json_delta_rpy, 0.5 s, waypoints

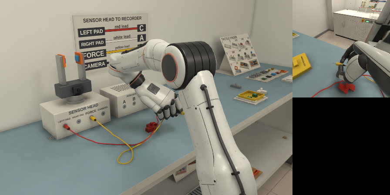R 434 -422 67, -4 -50 -87, -99 11 -2, 0, tips 25 51 154, 26 80 156, 10 64 90, -14 60 80, -31 59 73. Base. Camera 9 413 488, 51 -79 -35, -84 -54 -1

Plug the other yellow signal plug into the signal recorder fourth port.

{"arm": {"position": {"x": 30.4, "y": -41.2, "z": 15.5}, "rotation": {"roll": -0.3, "pitch": -2.3, "yaw": 20.7}, "thumb": {"thumb_x": 0.3, "thumb_y": 6.6, "thumb_z": -3.1}, "index": {"index_x": 1.1, "index_y": -6.6, "index_z": -3.5}, "middle": {"middle_x": 0.0, "middle_y": 0.0, "middle_z": -1.1}, "ring": {"ring_x": -0.1, "ring_y": 0.5, "ring_z": -0.6}, "little": {"little_x": 0.4, "little_y": -0.1, "little_z": -0.1}}, "base": {"forward": -0.1, "left": 0.1, "turn_left": 0.0}}
